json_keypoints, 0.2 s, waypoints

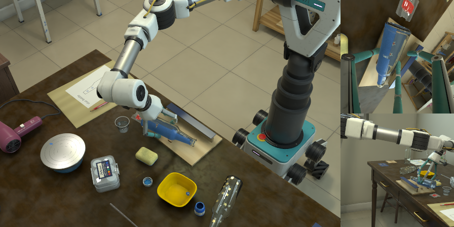R 563 -187 52, -49 1 -87, -87 2 49, 57, tips 0 -57 200, 34 19 200, -6 7 201. Camera 1181 463 1087, -47 -48 -74, -70 72 -3
{"arm": {"points": [622.6, -188.7, 156.2, 597.0, -188.0, 32.8, 529.7, -186.8, 71.0], "thumb": [0.0, -57.4, 199.7], "index": [33.5, 18.9, 199.9], "middle": [-6.2, 7.1, 200.9]}}

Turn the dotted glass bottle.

{"arm": {"points": [624.4, -188.3, 153.7, 590.8, -188.3, 34.4, 536.9, -187.1, 65.8], "thumb": [0.0, -50.4, 199.2], "index": [23.5, 13.9, 197.9], "middle": [2.0, -1.1, 196.5]}}
